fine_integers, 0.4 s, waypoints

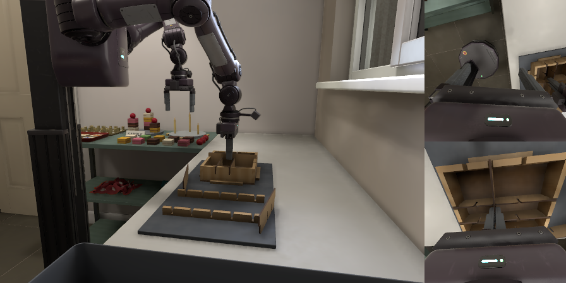R 494 -93 64, -1 1 -100, -29 -96 0, 2. L 321 152 210, -1 0 -100, 84 -54 0, 110. Base. Camera 345 -1030 301, 9 98 -19, 100 -9 0
49429,-9308,6432,-31035,4527,106,202,32096,15165,20963,-27589,-14998,93,11000,0,0,0

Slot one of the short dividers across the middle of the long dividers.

49405,-9380,5281,-31043,4508,53,0,32094,15150,20971,-27578,-14992,80,11000,11,-8,2
